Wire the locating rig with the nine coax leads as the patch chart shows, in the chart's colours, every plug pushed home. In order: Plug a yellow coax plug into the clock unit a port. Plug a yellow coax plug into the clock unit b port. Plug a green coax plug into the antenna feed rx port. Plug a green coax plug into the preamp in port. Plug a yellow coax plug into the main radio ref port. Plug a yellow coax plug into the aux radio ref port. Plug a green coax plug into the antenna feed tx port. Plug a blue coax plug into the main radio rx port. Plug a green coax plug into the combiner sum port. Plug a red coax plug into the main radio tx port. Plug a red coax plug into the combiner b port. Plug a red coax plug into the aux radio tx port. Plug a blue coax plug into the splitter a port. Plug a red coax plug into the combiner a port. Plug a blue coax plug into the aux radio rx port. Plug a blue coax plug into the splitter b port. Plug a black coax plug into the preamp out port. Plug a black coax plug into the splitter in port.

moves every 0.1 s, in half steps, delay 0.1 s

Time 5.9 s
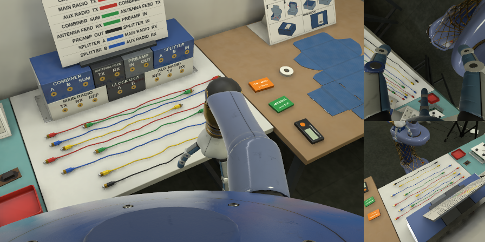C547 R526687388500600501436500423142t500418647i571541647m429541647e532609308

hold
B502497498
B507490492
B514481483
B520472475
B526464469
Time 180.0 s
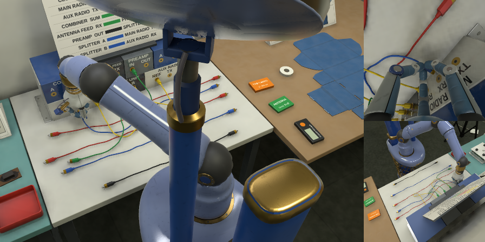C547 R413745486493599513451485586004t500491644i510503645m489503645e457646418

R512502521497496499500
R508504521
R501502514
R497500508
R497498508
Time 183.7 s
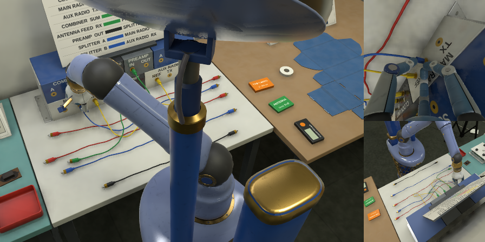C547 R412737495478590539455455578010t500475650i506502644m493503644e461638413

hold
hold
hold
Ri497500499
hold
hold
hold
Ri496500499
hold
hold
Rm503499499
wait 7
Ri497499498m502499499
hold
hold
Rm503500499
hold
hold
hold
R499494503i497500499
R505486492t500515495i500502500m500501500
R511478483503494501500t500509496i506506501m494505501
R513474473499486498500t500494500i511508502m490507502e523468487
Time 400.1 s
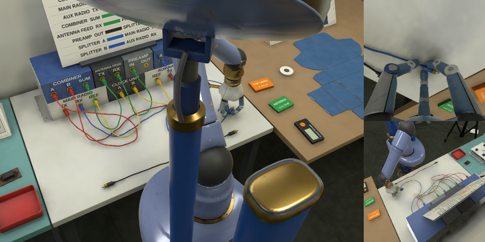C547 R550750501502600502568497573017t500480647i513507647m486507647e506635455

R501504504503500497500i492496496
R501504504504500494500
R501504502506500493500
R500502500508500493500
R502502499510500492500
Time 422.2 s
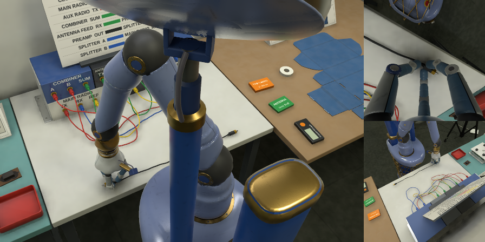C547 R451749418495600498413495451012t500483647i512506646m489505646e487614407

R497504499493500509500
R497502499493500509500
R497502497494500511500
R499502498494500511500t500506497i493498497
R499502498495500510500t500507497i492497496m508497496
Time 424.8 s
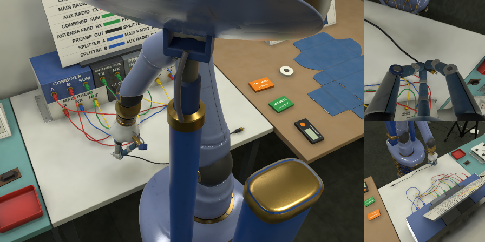C547 R459732440482598497403481486004t500491644i511503645m490502646e510607409

R530476583500534496500
R527476582500534496500
R528476583503536497500
R528476583503536497500
R526476584500536496500
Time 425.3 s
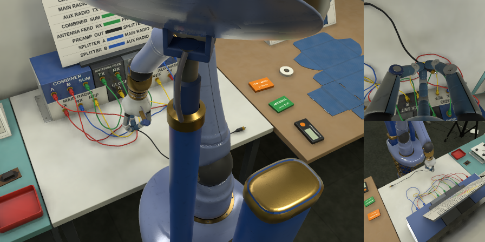C547 R467726462484599503403484518004t500491644i511503645m490502646e510608413

R524476585499536496500
R523476586501534497500
R522476584501534497500
R520476585501536497500
R517476588501536497500e477520535
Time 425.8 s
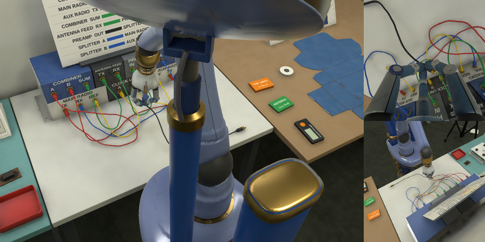C547 R474719485489599506414487549004t500491644i511503645m490502646e508611422

R513474587499534498500
R508476587499534496500
R506480588501534497500
R499502580501534497500
R494524569499532498500
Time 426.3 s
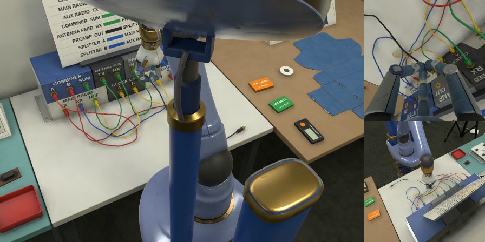C547 R476713507493599507432490572004t500491644i511503645m490502646e502618432

R492532550499524498500
R492530533502518499500
R493524520503512501500
R493518516501508502500
R497512508500506500500
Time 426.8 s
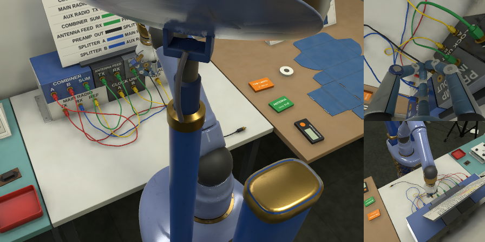C547 R474721520495600507449491586004t500491644i511503645m490502646e496628443

R498504501502502499500
hold
hold
hold
hold
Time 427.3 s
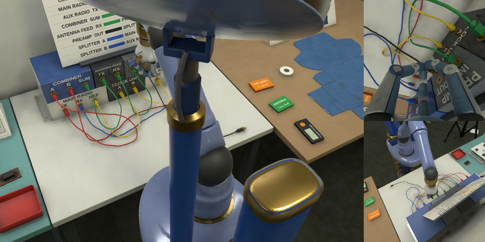C547 R474722520496600508451491586004t500491644i511503645m490502646e496628443

hold
R508498514497496499500
R514498525495492498500
R509500524
R502500516
R497498510
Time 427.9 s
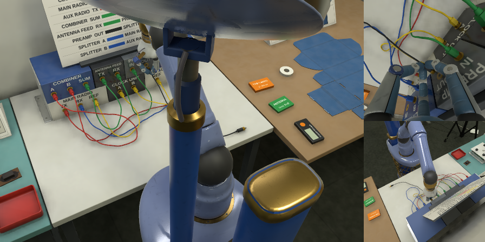C547 R476721525497600506447494585004t500491644i511503645m490502646e497632448

R497500508
R496498506
R497494503503500501500
R497492503505500502500
R498492505505500502500t500507496
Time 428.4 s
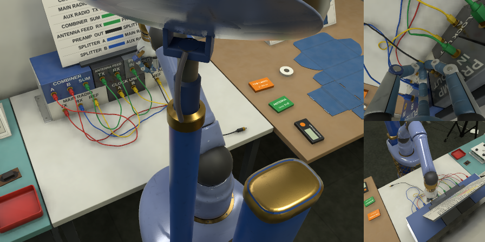C547 R475721526496600507448492585004t500490644i511502645m490501646e496632448

hold
Ri484495491
hold
hold
R496494506508500505500t500506497i485496492m515496492
R495494508514502509500i486496492m514496492
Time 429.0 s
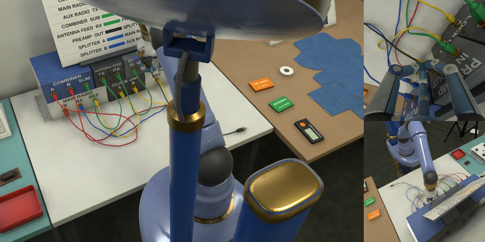C547 R475721527495600508448491585005t500490644i511502646m490501646e497632448

R495492508517504511500t500506497i486497493
R494490511517504511500t500508497
R492488512517504511500t500508497m514498493
R494490511516504509500i487499494m512500494
R495492510516502507500
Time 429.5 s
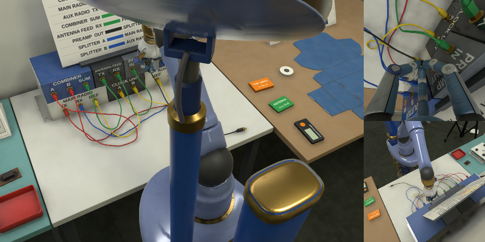C547 R474719528488597521452476584007t500483648i509498644m493498644e499627443

R497490508514500508500t500514493i490501496m507500497
R497488508514500508500m507500497
R497488508514500508500
R495488508514500508500
R495490510514500508500
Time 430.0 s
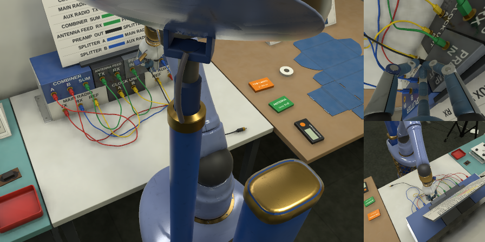C547 R474716528482593532454463581006t500479649i507500644m496499643e503622439

R494492513513500506500
R492494514511500506500
R491494516511500506500i492500496m506499497
R491494516t500511496i498503499m501502500
R491496516508500503500
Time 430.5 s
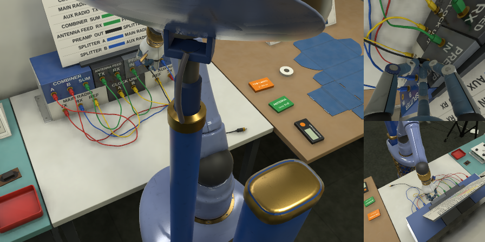C547 R473715529478590538455456578007t500477649i507500644m495499643e505620437

R491498516i498502499m501502500
hold
hold
R494502513i497500499
hold
hold
Rm502500499
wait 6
Ri496500499m503500499
hold
hold
hold
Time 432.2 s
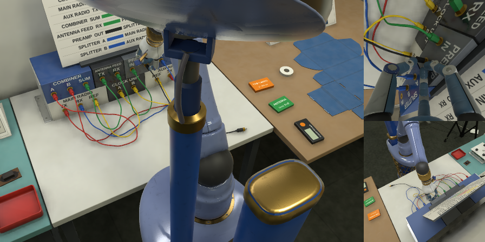C547 R473714530478590539455455578010t500474650i507503645m494502644e505620437

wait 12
R499494503t500516494i498500499m502501499
R507486491505502502500t500512495i502503500m497504501
R517478478503508501500t500506496i508506501m491507502
R527474466500514500500t500495500i510507502m489508502
R540480459495524498500
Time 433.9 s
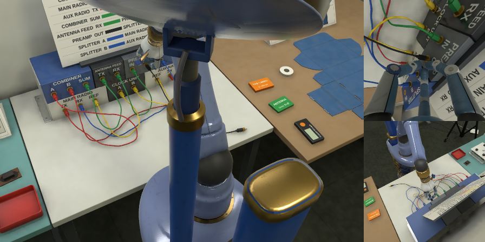C547 R475711527479589541459454579012t500484646i511506645m489506645e506617434

R549490455492532497500m495503501
R555498455492536497500
R560504455490536497500
R563510458490538497500
R564512460490538497500
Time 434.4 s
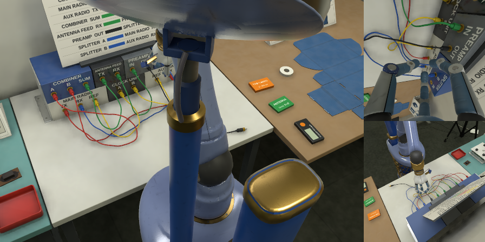C547 R490710515492592539484460590025t500480646i518510647m483510647e507612422

R562514461489538498500
R565514462489538498500
R563516463489538498500
R563516463491538499500
R563518463492536501500
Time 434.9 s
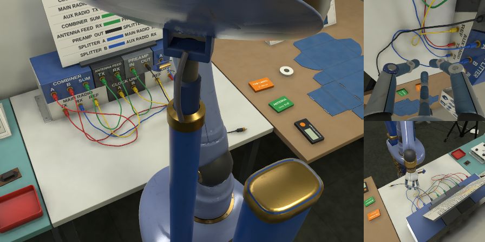C547 R509715503506595530520469593025t500480646i518510647m483510647e508610418

R563518465490536502500
R563520465490538502500
R563520465491538504500
R563520465491538504500
R564520466491536504500
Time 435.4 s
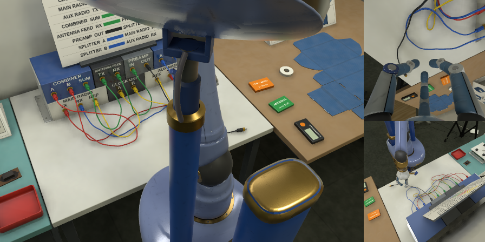C547 R525720494511597520549477584025t500480646i518510647m483510647e510609418

R562522467493536503500
R564522466493536505500
R564524466494538507500
R564526466494538507500
R562526467494536507500
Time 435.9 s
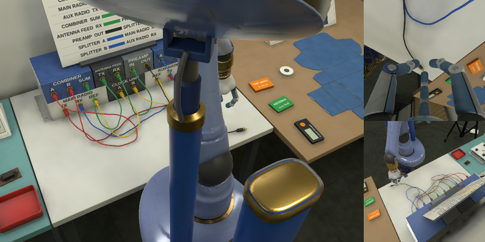C547 R543726485510599510576486564025t500480646i518510647m483510647e513610422

R562526467494536507500e509514533
R560528468494536507500
R557530469496534506500
R548528475498530505500
R536524482498524505500
